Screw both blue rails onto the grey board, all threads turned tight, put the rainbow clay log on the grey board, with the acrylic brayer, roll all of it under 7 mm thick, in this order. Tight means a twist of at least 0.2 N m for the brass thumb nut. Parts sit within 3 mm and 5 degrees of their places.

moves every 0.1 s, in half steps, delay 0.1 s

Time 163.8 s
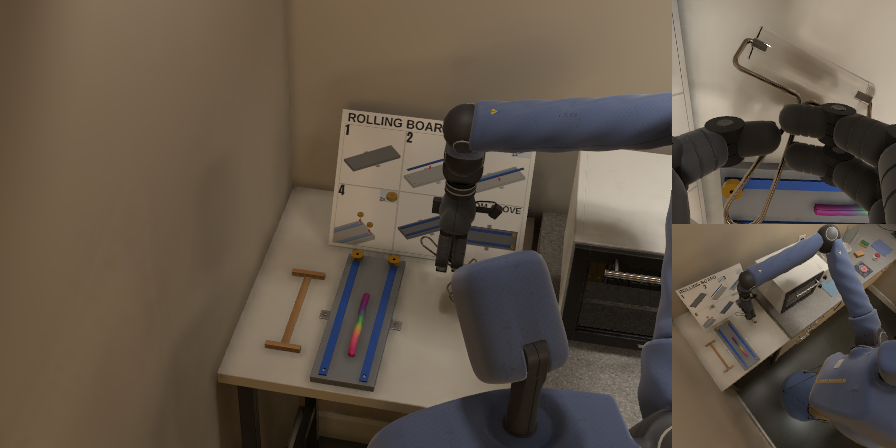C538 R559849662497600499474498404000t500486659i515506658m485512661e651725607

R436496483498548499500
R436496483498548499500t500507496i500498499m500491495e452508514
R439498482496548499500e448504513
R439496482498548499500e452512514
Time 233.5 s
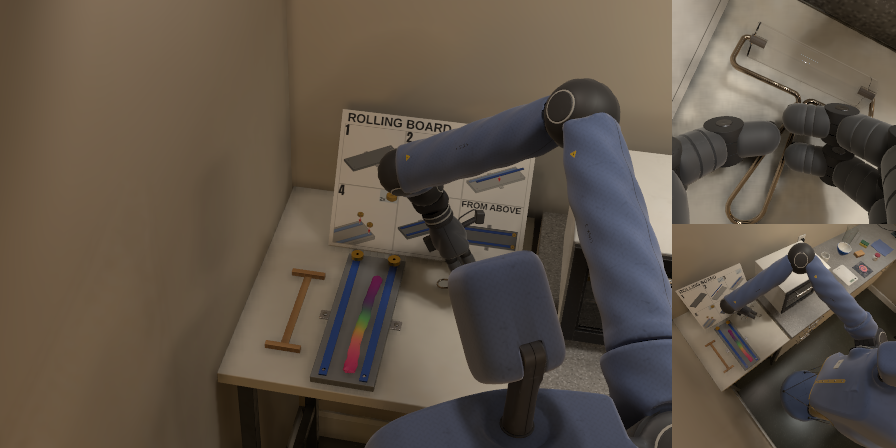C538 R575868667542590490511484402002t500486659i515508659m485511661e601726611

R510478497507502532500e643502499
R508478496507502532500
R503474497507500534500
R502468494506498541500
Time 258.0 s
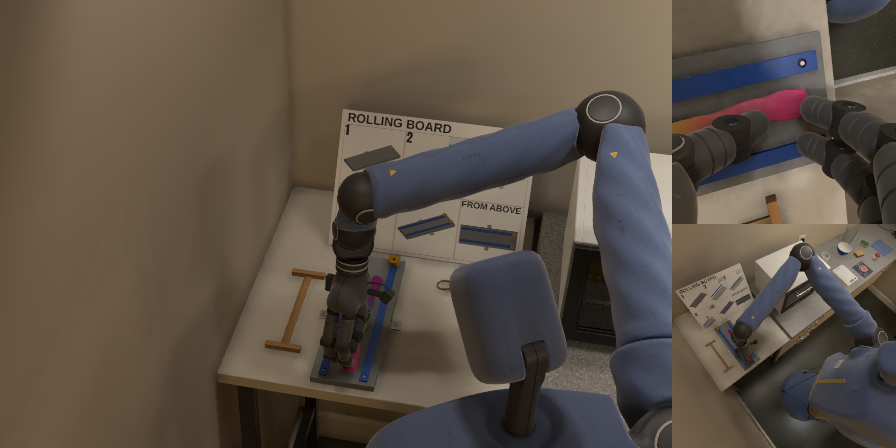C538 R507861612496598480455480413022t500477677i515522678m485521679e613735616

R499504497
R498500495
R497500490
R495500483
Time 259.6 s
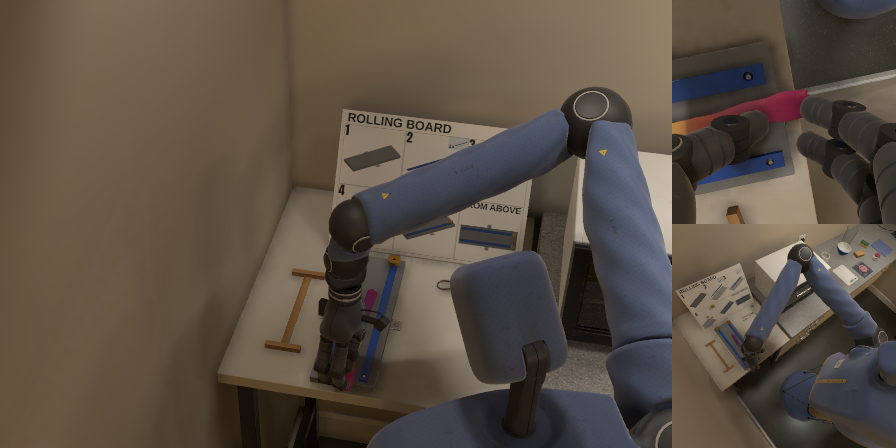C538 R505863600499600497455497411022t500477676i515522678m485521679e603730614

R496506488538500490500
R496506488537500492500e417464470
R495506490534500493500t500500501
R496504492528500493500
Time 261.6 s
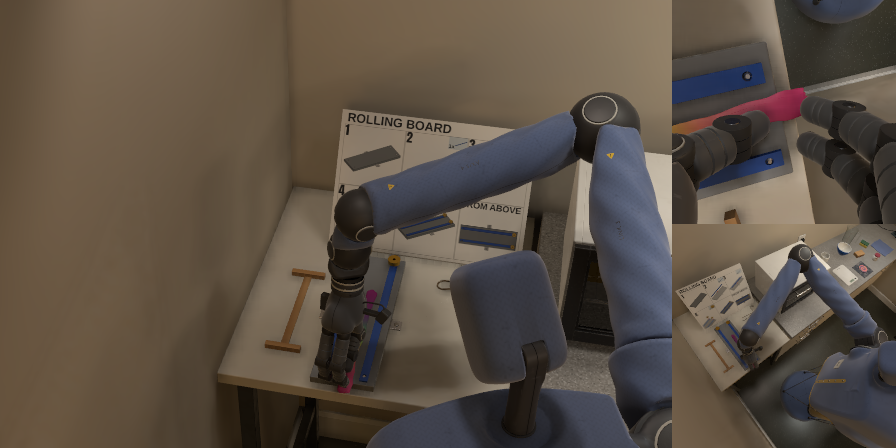C538 R505861601495598481455481413022t500477677i515521678m485521679e611735616

R499500502498500499500
R501500504t500499500
R501500509
R503500514
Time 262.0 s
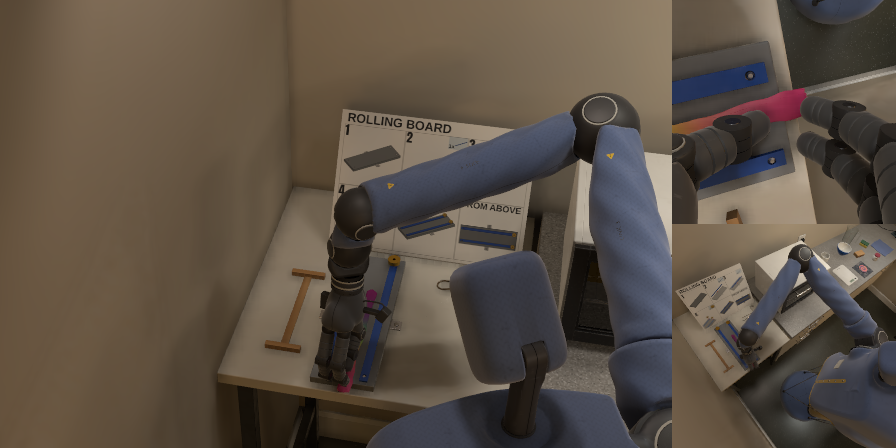C538 R505861602496598480455480413021t500478676i515521678m485521679e611736616

R504500518
R503498520t500497501
R503498522
R503498522
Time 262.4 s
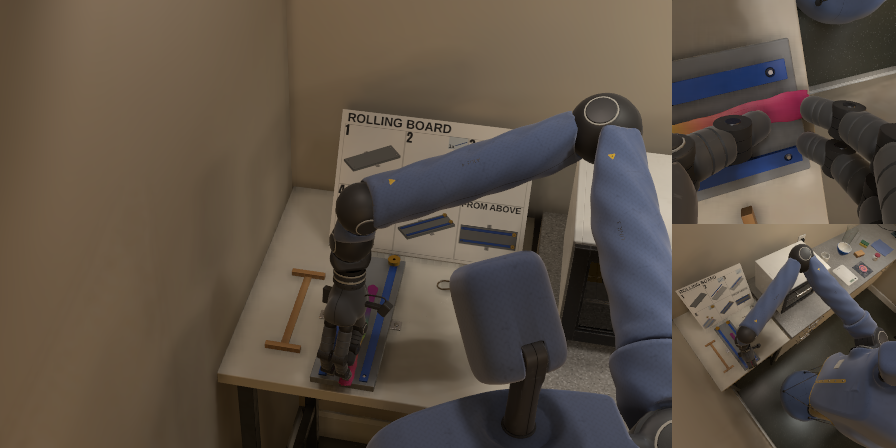C538 R506861607496598480455480413021t500478676i515521678m485521679e612736616

R503500520t500497501
R503500520
R503500516
R502498511t500496501
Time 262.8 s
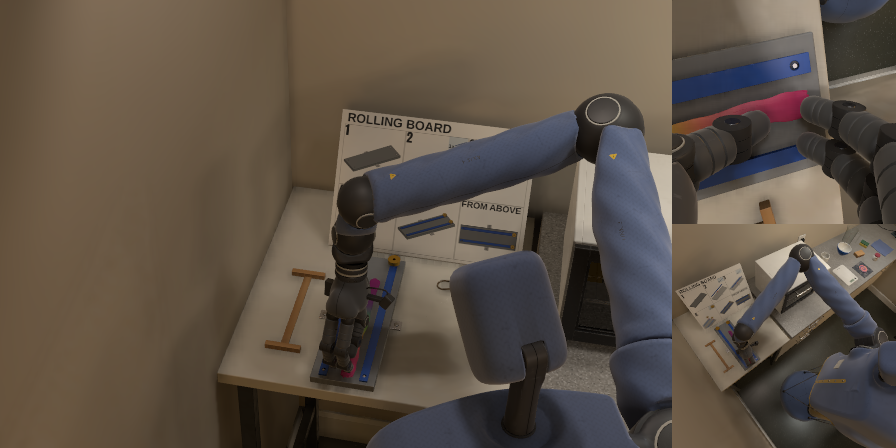C538 R507861611495598480455480413021t500478676i515521678m485521679e613736616

R501496504
R498492499e497492497
R499482497
R499474497
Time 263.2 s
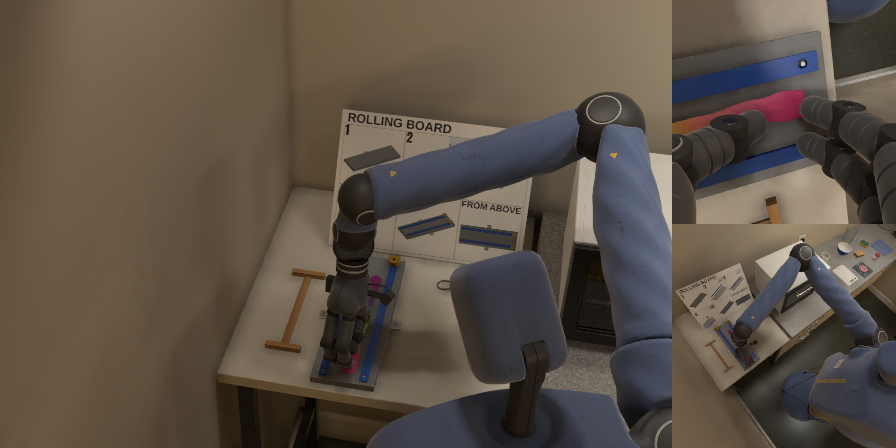C538 R507860612496598480455480413024t500475677i515521678m485521679e613734616

R499468497t500501500
R497468497t500502499
R497478497t500503499
hold
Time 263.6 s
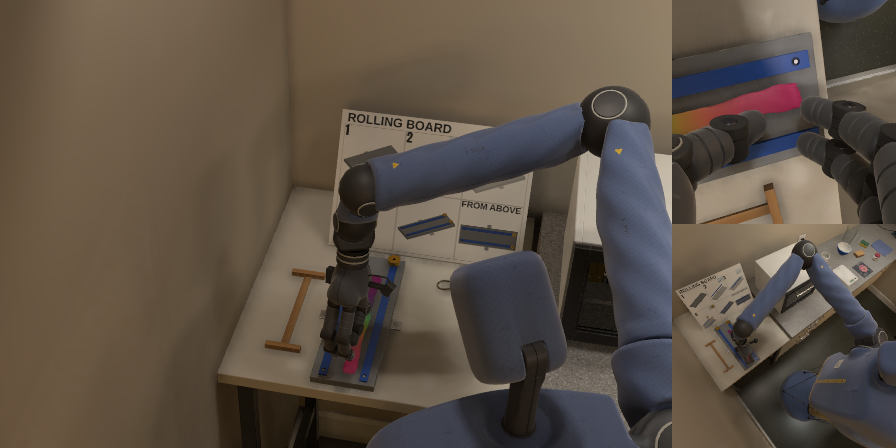C538 R507855612495598480455480413023t500476677i515521678m485521679e614731615

Rt500501500
hold
R496494501t500496500i500504500m500504499
R485482507t500488500i500512500m500512500
R469470516t500487500i500513500m500513500
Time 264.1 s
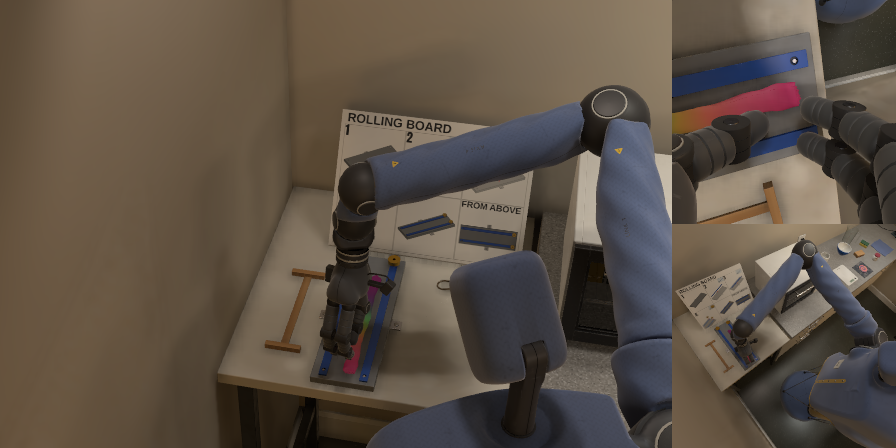C538 R507854612495598480455480413026t500475677i515523678m485523678e613730614

R457460525i500510500m500510500
R454456526
R460460522
R470470517e467484490
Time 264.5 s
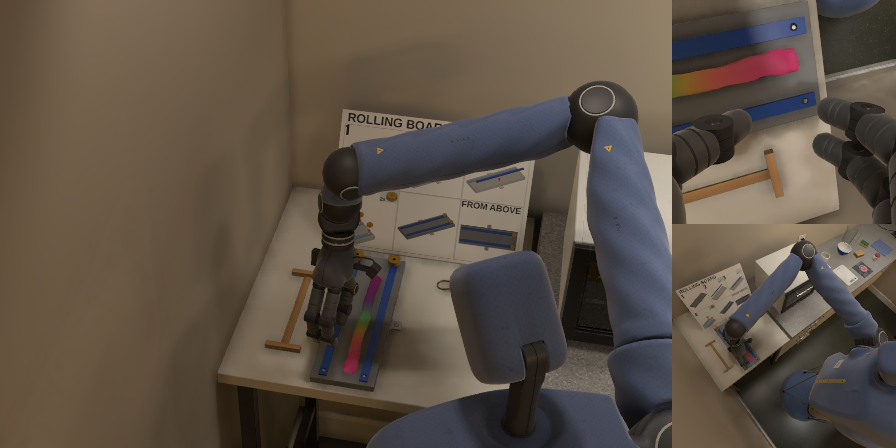C538 R498846618496598480455480413049t500464677i515535678m485535678e605727612

R482482508
hold
hold
hold
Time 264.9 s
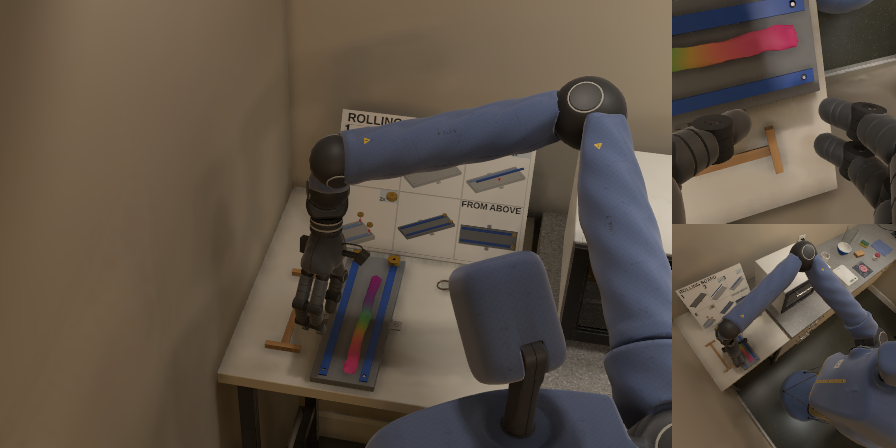C538 R496843620496598480455480413049t500463677i515535678m485535678e603725611

R508514479
R519528460
R526540446
R528544442
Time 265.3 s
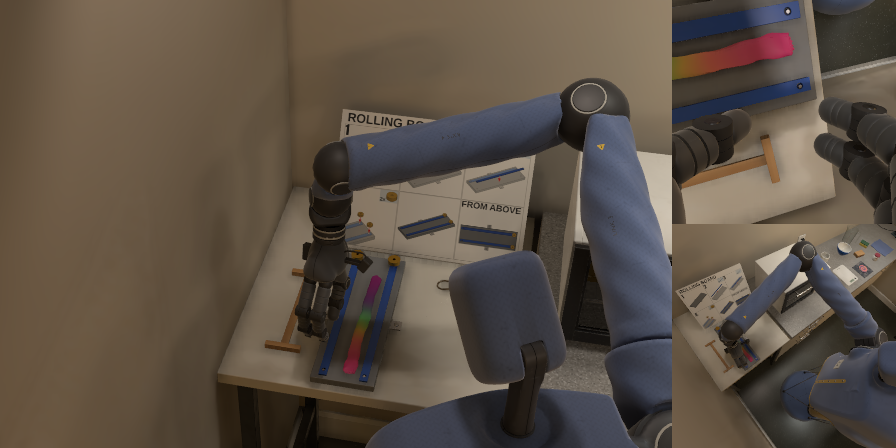C538 R498847615496598480455480413050t500463677i515535678m485535678e607728613

R524546445
R520540456e517524511
R513532471
R505526485
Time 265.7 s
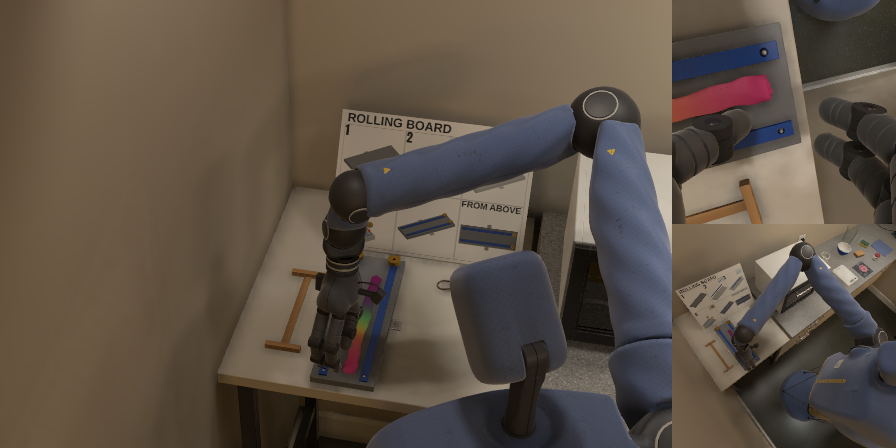C538 R504856605495598480455480413050t500463677i515535678m485535678e611733615

R500522494
R499520497
R498512499
hold
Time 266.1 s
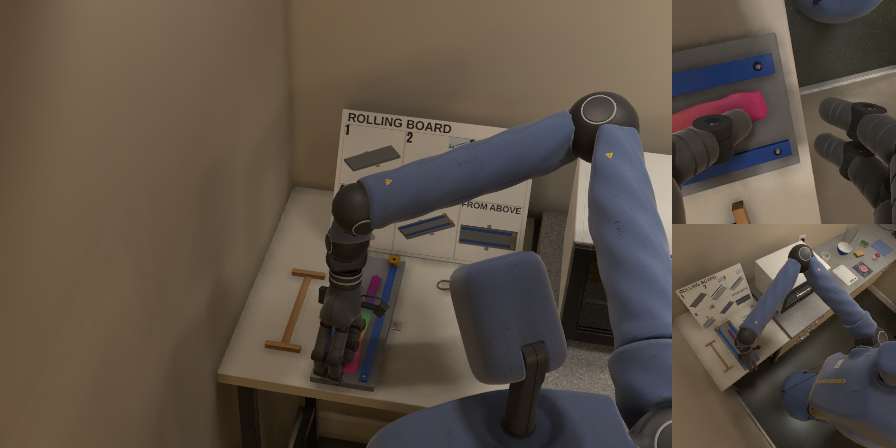C538 R504861604496598480455480413049t500464676i515535678m485535678e610736616

hold
R499494497t500498501
R503490499
R509488499
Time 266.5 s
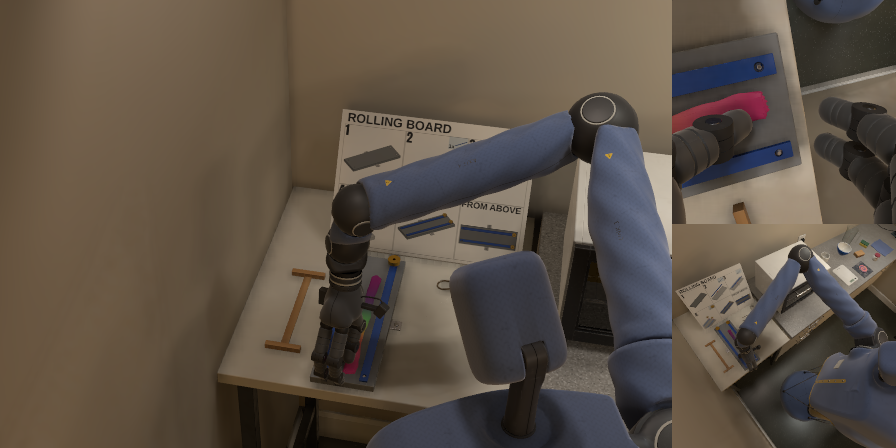C538 R504860604496598480455480413049t500464677i515535678m485535678e610735616

R514490497
R510494495
R503496497
R499498497
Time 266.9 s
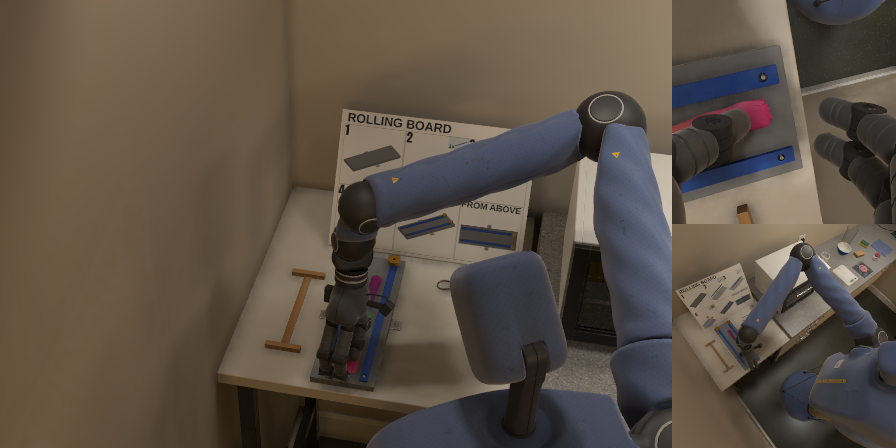C538 R507859604495598480455480413050t500463677i515535678m485535678e613735616

hold
hold
R503494516501506498500t500505500i500495500m500496500
R507492534501512498500t500513500i500488500m500488500
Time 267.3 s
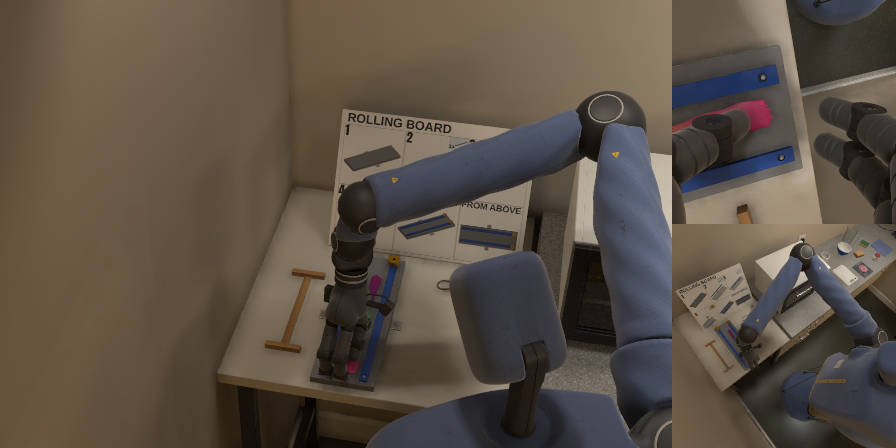C538 R507859605496598480454480413049t500464677i515535678m485535678e613735616

R506490543501518496500t500513500i500488500m500488500e506498500
R502492541499522496500t500503499i500498500m500499500
R499496538499524496500t500506498i500495499m500496499
R498502535499522496500t500503499i500498499m500498499
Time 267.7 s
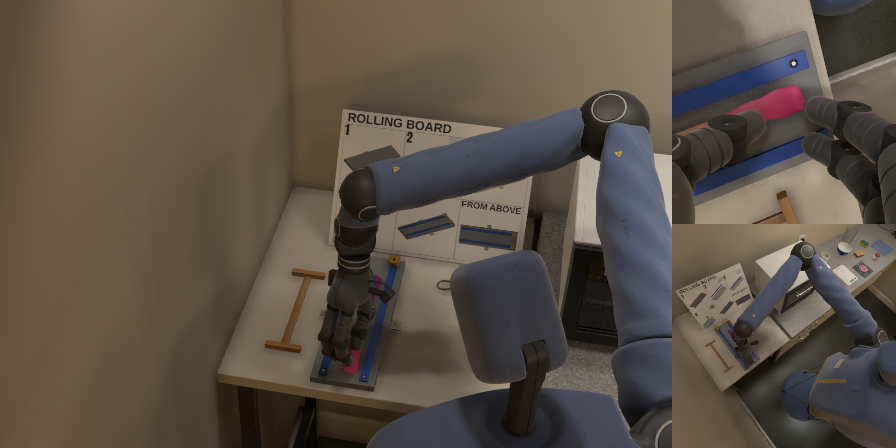C538 R508858613495598480443481420030t500474677i515526678m485527678e614734616

R499506527499518496500t500507499i500494499m500494499
R499508515499512496500t500509497i500493498m500493498
R498510506501506498500t500510497i500492498m500492498
R498508499t500498501i500501501m500501501
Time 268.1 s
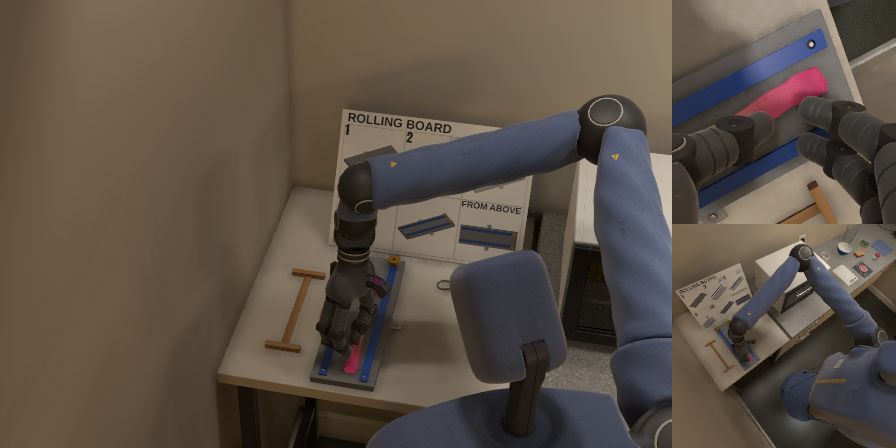C538 R508860618496598480434482427014t500483674i515519677m485520676e614737617

R499506497t500493503m500503502
R499504497
R498502495t500496501
R495500490
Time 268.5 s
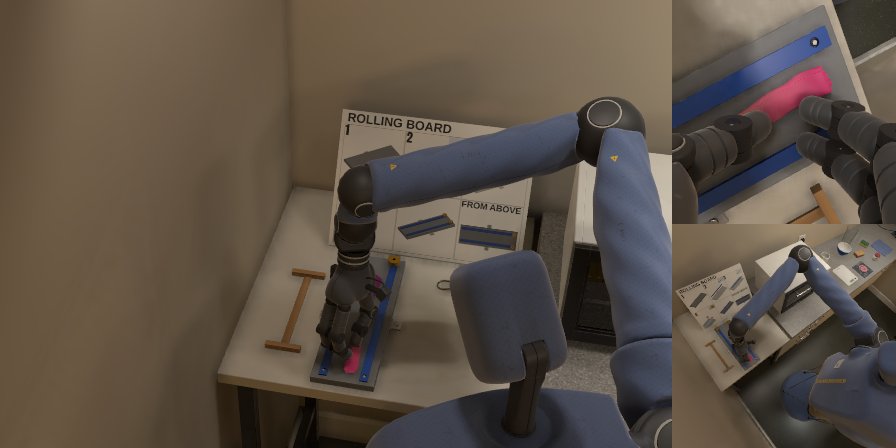C538 R508861618496598480433482428020t500478676i515521678m485521678e614738617

R494498481
R494498476e496498499
R494498475
R493498472
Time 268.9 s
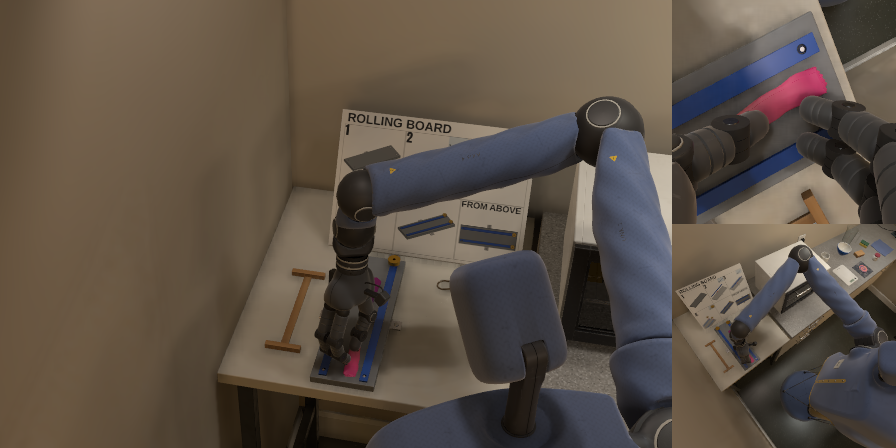C538 R507861614496598481433483427022t500477676i515521678m485521678e613738617

R490498469
R490498469
R493498468
R493498468
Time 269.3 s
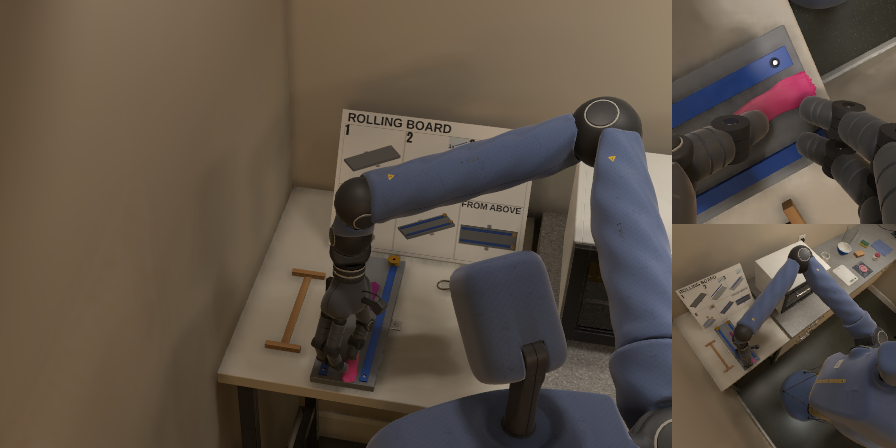C538 R506861608496598481433483427022t500477676i515521678m485521678e612738617

R492498469t500501500
R491498471
R493500478
R495500485
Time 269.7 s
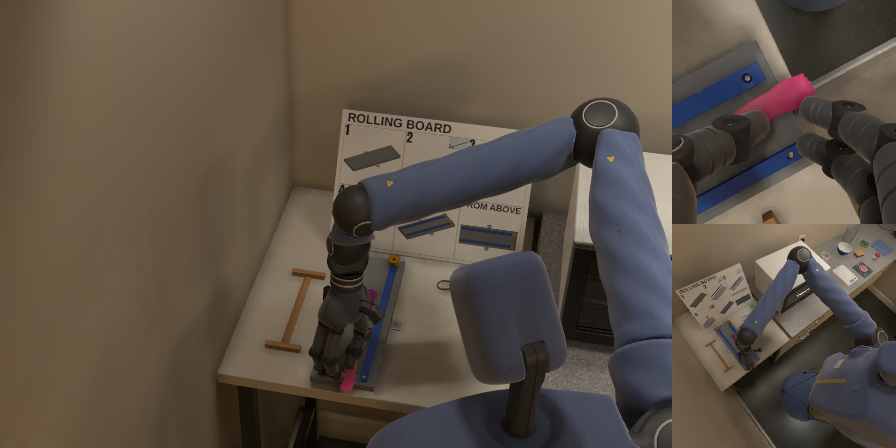C538 R504861603496598481433483427021t500477676i515521678m485521678e611739617

R497498490
hold
hold
hold
R500494500
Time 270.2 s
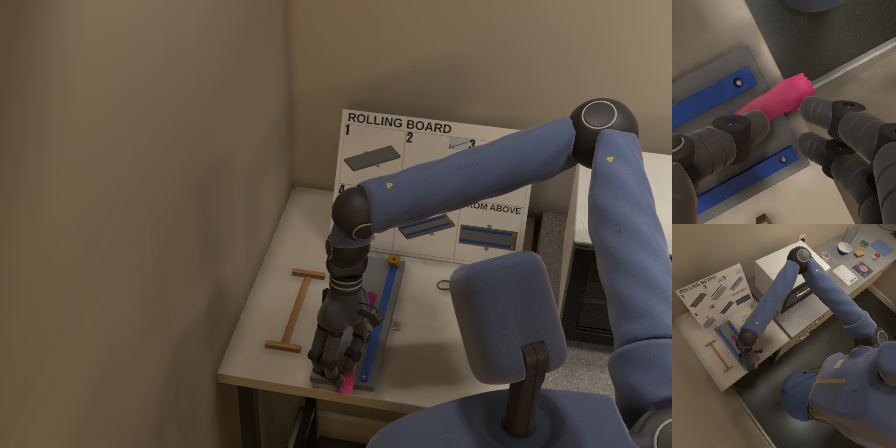C538 R504861602496598481433483427021t500478676i515521678m485521678e611739617

R502490505t500499500
R503490514e503492497
R505494521
R503500520
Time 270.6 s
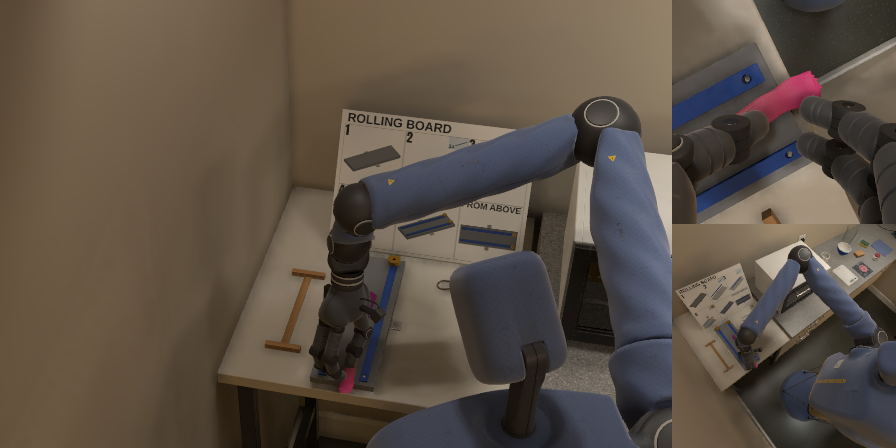C538 R505860604496598481433483427022t500477677i515521678m485521678e612738617

R502504513
R500506506t500501500
R498504499
R498502495
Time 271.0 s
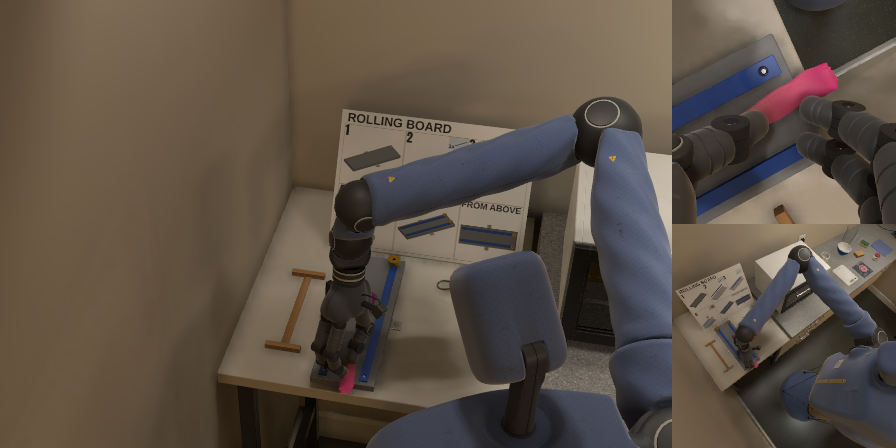C538 R506861607496598480433482427022t500477676i515521678m485521678e612738617

R497498490
R495498485
R494498481
R494500481
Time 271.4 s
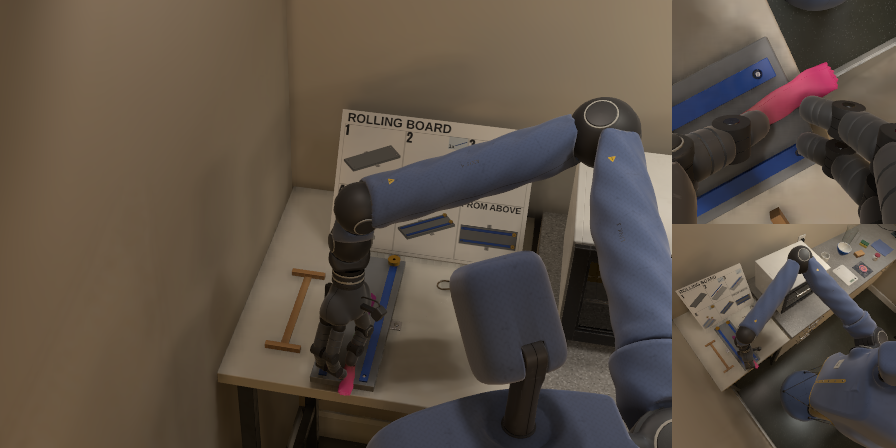C538 R505861605496598481433483427021t500477677i515521678m485521678e612738617

R494498481
R495498485
R495500490
R498500493
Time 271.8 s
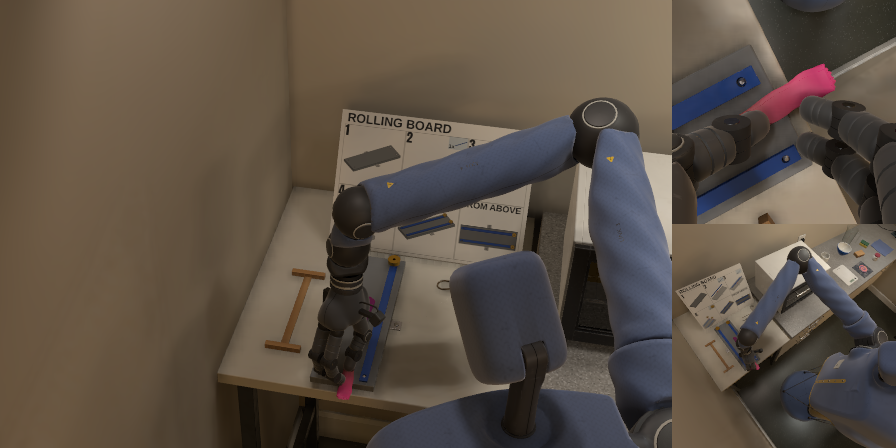C538 R504862602496598481433483427021t500477676i515521678m485521678e611739617

hold
R499498497
hold
Rt500499500
hold
R498500495507500498500
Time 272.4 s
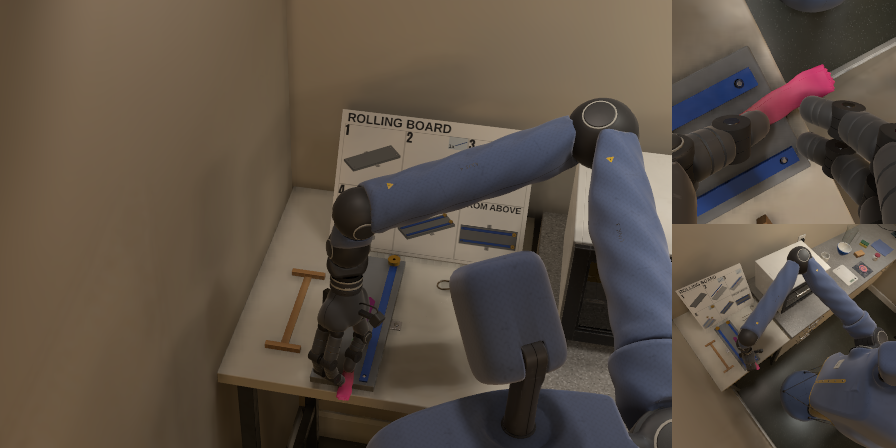C538 R504862602496598481433483427021t500477676i515521678m485521678e611739617

R496502492521500495500
R496502488530500494500e455462484
R496502488532500493500
R497502490532500493500
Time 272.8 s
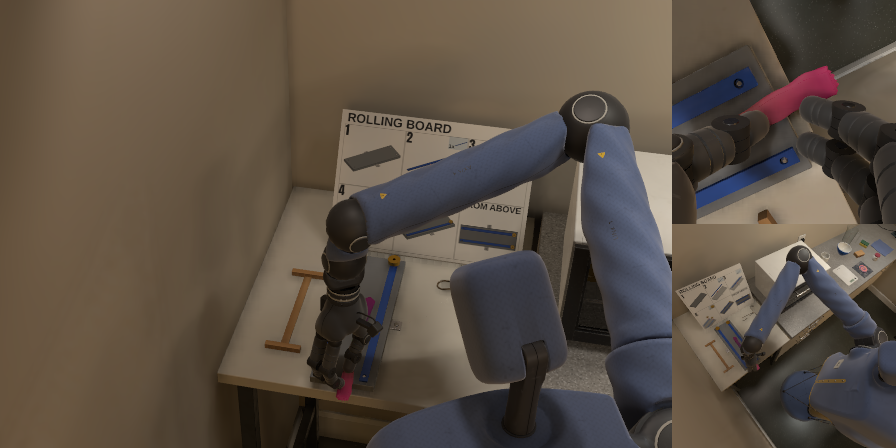C538 R504862601499600498433498426022t500477676i515521678m485521678e603732614

R497504490528500493500
R496502492521500495500
hold
R498498499496500501500t500501500
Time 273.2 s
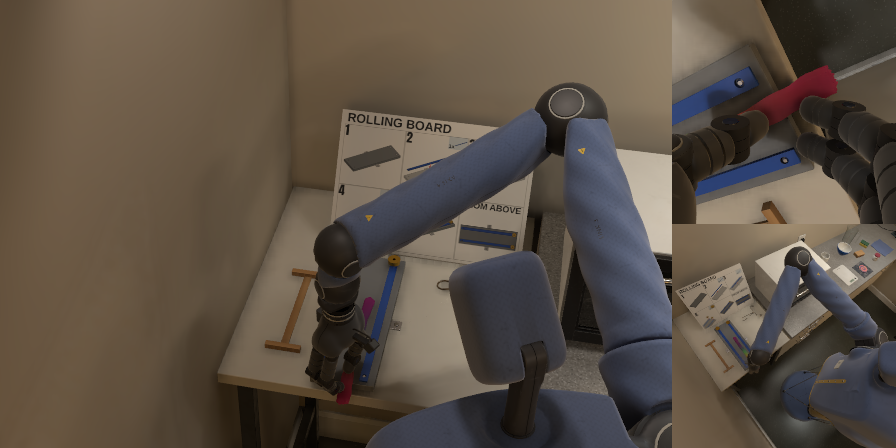C538 R504863600503599513433511427022t500477676i515521678m485521678e595728612

R501496503483500505500
R502494505475500506500
R502492507470500506500
R500494506468500507500
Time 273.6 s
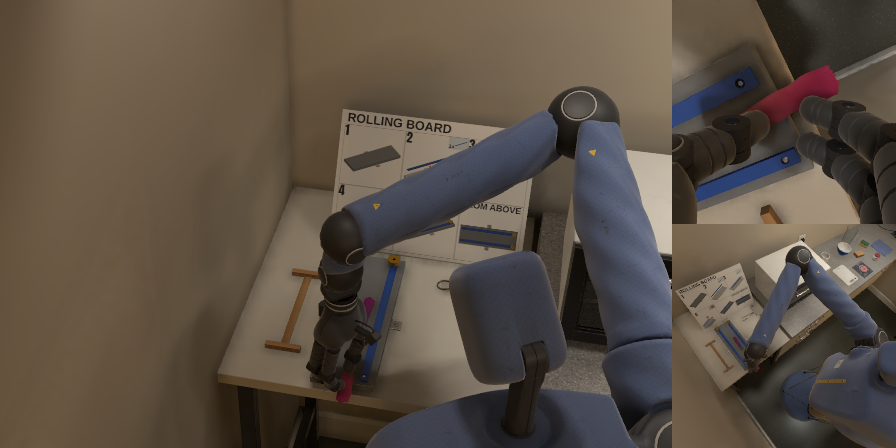C538 R504862601499600497433497426021t500478676i515521678m485521678e604733615

R500494506469500508500e548536515
R501494504476500506500
R499496502t500499500
hold
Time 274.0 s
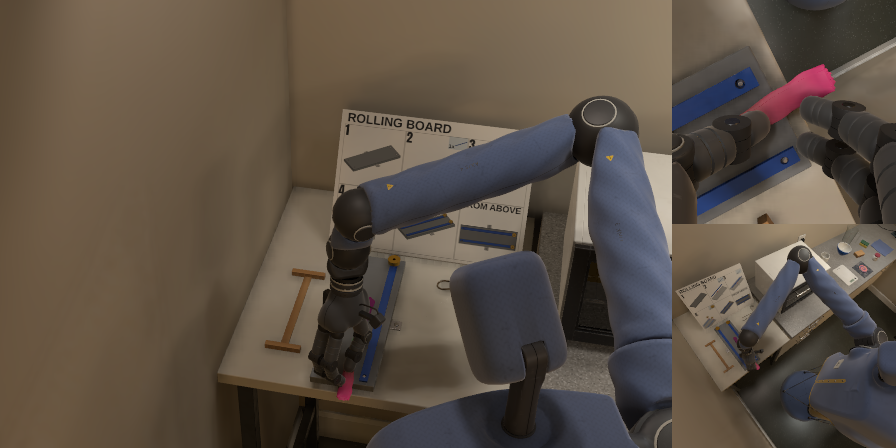C538 R505861602495598481433483427021t500478676i515521678m485521678e611737617

hold
hold
R498500493515500495500
R496504488531500492500
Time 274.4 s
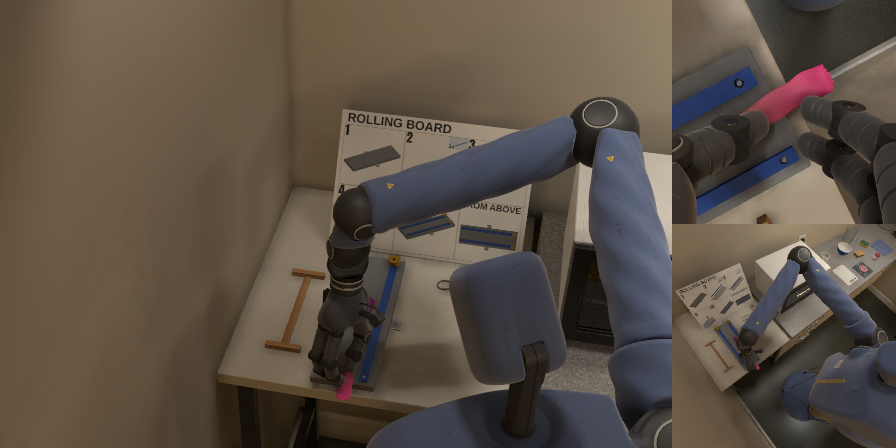C538 R505862602496599484433486427021t500477676i515521678m485521678e610737617

R493504485538500490500
R495504485538500490500
R496504488535500492500
R497504490530500494500
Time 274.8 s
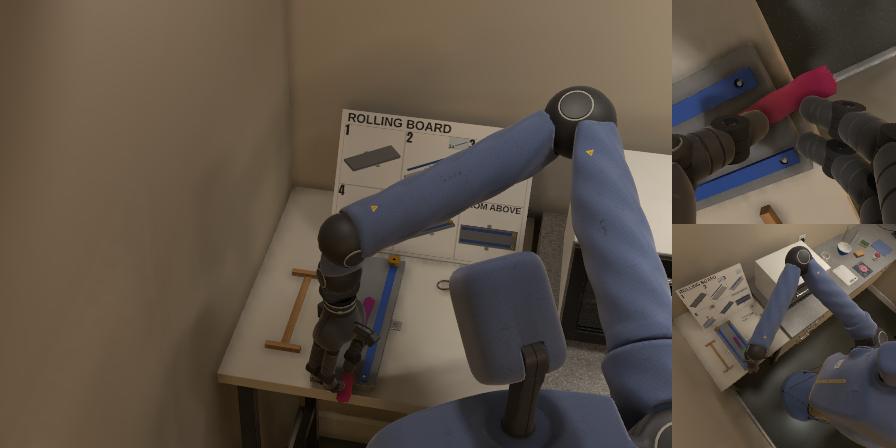C538 R504863600503599510433509426022t500477676i515521678m485521678e597729612

R498502493523500496500
R499502496516500497500
hold
R498498499501500498500
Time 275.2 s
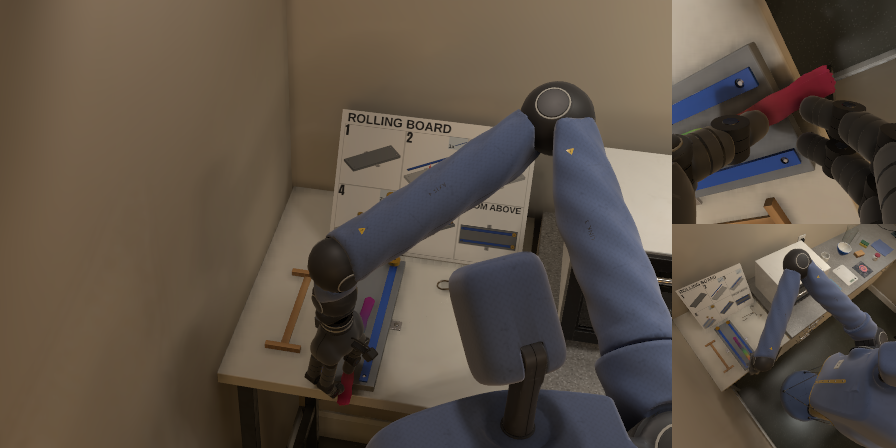C538 R504864600504598522433519428022t500477676i515521678m485521678e590726610

R499496502487500502500t500501500e528508510
R501494504475500506500
R503492510465500508500
R504492508461500509500i500501500
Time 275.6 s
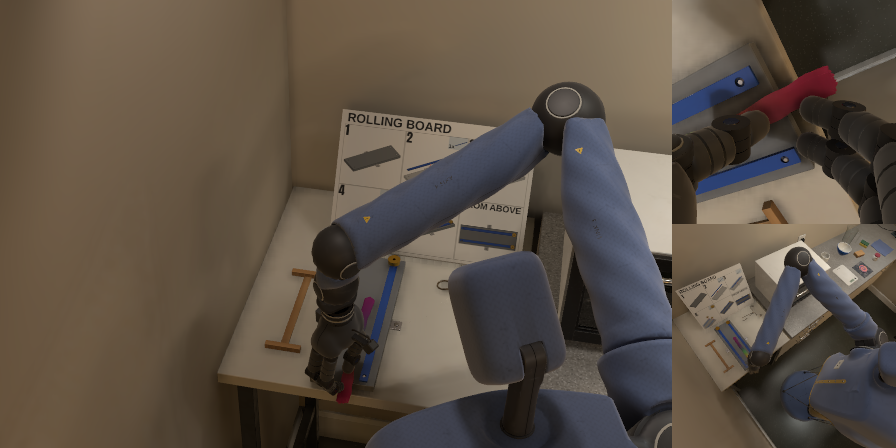C538 R504863600502599510433509426021t500478676i515521678m485521678e595728611

R501490509458500510500
R499492508461500509500t500499500
R498494506476500506500
Ri500499500
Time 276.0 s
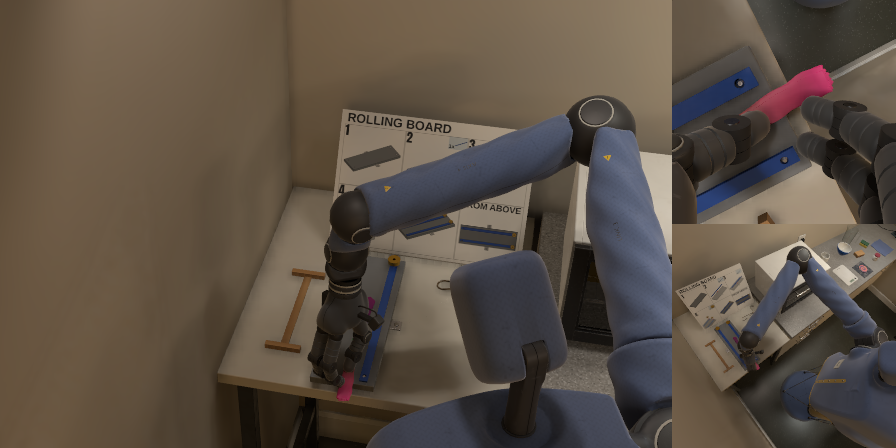C538 R504862602496598481433483427022t500477676i515522678m485521678e611739617

hold
R499498497500500500500
hold
hold
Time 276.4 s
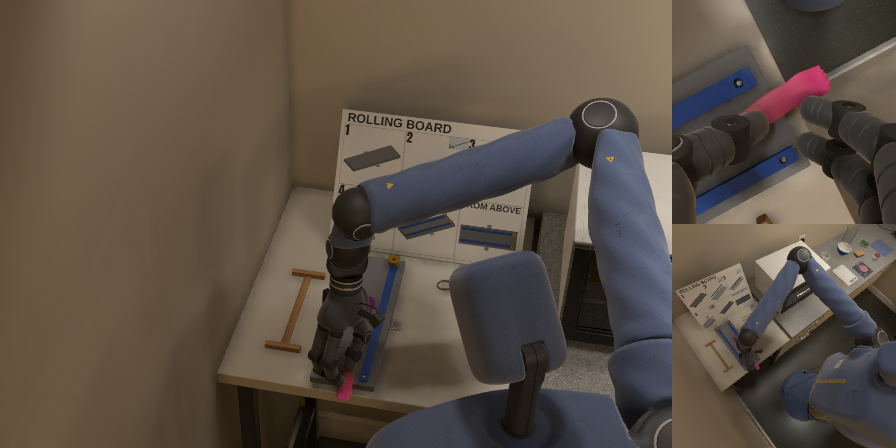C538 R504861602496598481433483428022t500477676i515521678m485521678e611739617

R498500499
R498500499
R500500506
R502498513t500500501e501496498
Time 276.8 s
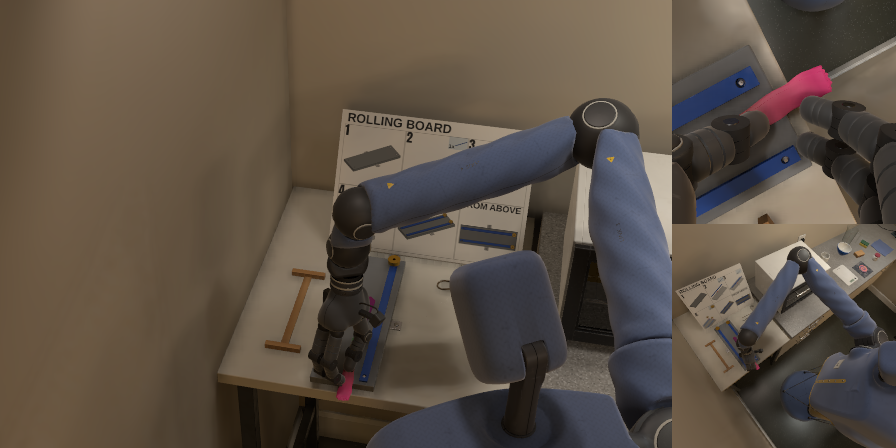C538 R505862603495598481433483428021t500477676i515521678m485521678e612739617

R503498520
R504498525
R503498527
R505498527t500498501
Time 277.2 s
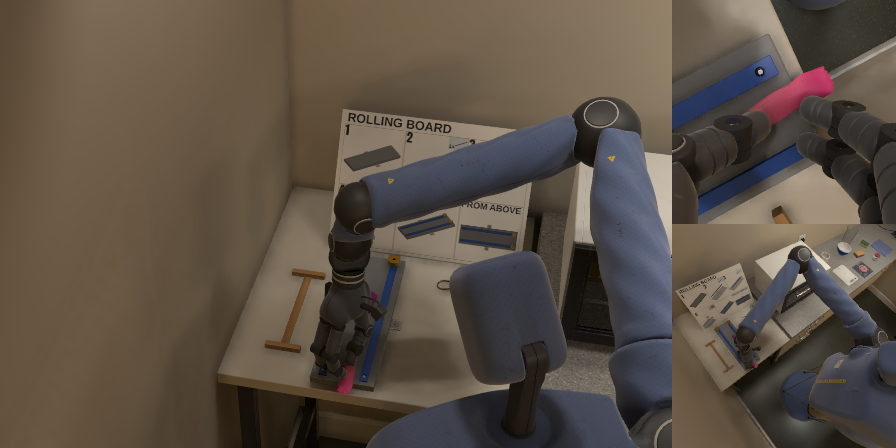C538 R506862607495598481433483428020t500479676i515521678m485521678e612738617

R504498529
R504498529
R505498527t500498500
R505498527
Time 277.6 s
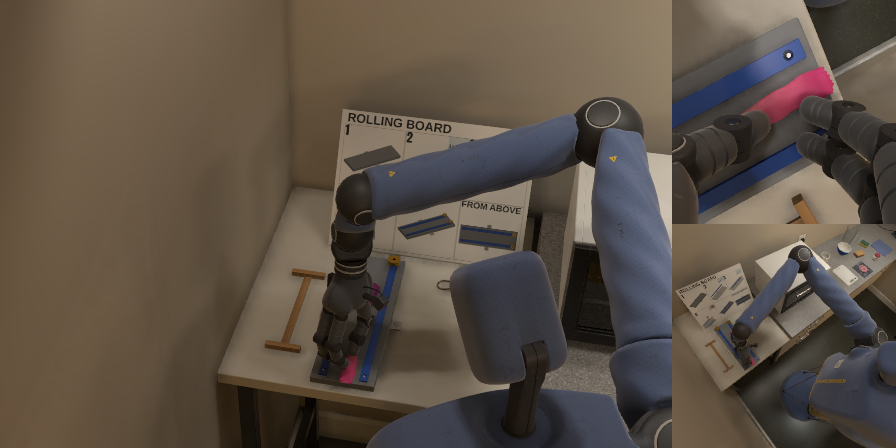C538 R507861614495598481433483428021t500478677i515521678m485521678e613738617

R504498525t500498500
R503498520t500498500
R501498515
R501498509
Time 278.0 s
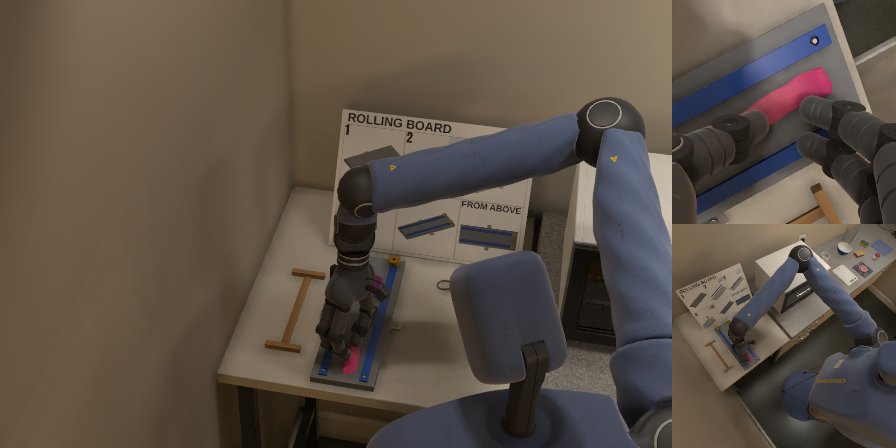C538 R508861619495598481433483428022t500477677i515521678m485521678e614738617

R499494504e494494498
R498486499500498500500t500495500i500505500m500504500
R493474491501490503500
R488464487501482503500t500497500m500504500
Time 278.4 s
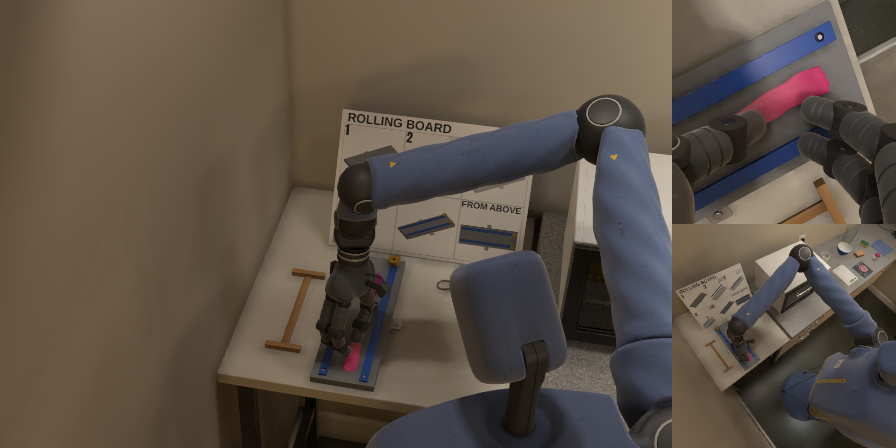C538 R508859620495598481435482426029t500472677i515524678m485524678e614736616

R480454484501476504500t500497500i500504500m500505500
R476452483501474504500t500497500i500505500m500505500
R478458485502476505500t500497500m500504500
R481470489501480503500
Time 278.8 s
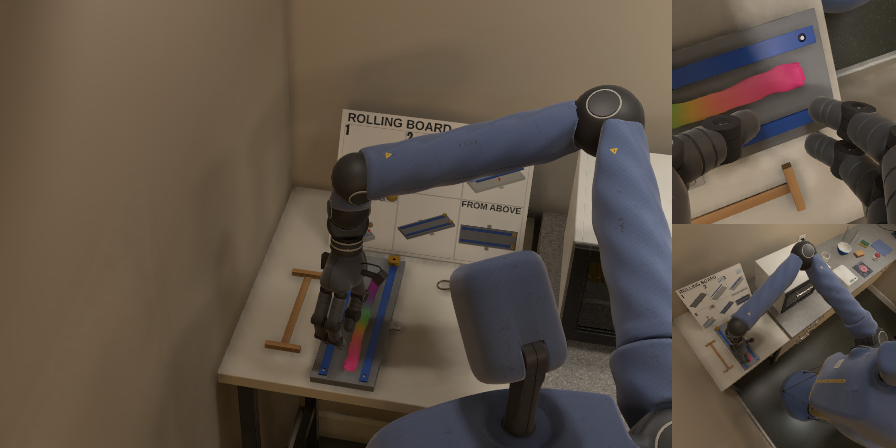C538 R504850617495598481450481415038t500469677i515529678m485529678e611729614

R489482494499488502500
Rm500501500
hold
hold
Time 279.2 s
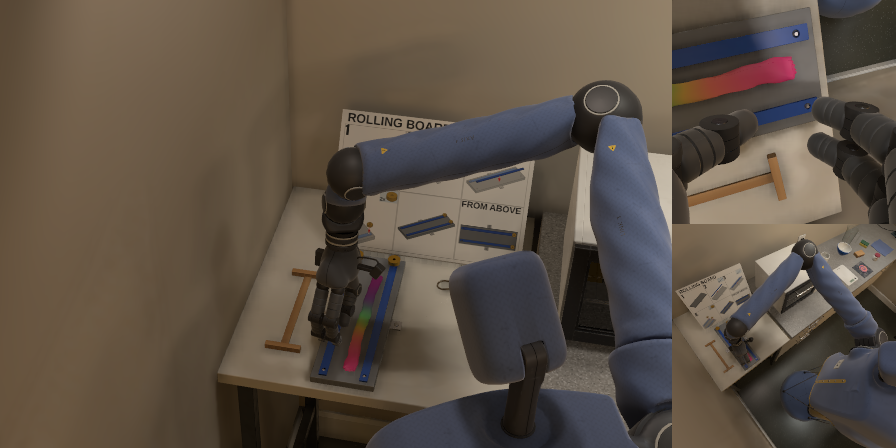C538 R503848616495598480455480413039t500468677i515530678m485530678e610728613

R485482507t500492500i500508500m500508500
R471466515t500490500i500510500m500510500e472480490
R469460516
R474466514t500496500
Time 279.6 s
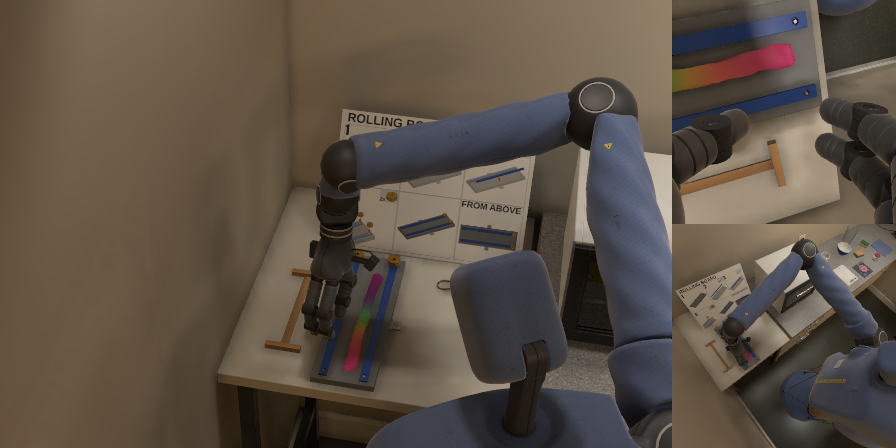C538 R498843619496598480455480413057t500460677i515539678m485539678e606724611

R485478507i500502500
R495492502
hold
hold
